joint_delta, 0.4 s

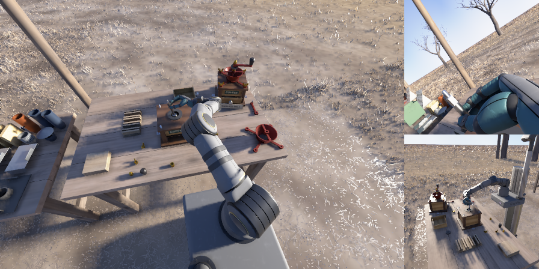R joints 152 -69 131 78 134 96 -42, 588 185 991, -28 94 -18, 95 30 5, 5, tips 12 31 105, 17 49 106, 3 49 105. Torso joints 563. Base. Head -11 54. Camera 11 145 1525, 57 -12 -81, -20 -98 0

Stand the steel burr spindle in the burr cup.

R553471545454525524550495t502513495i500491497m500495498 B500500500 E500499
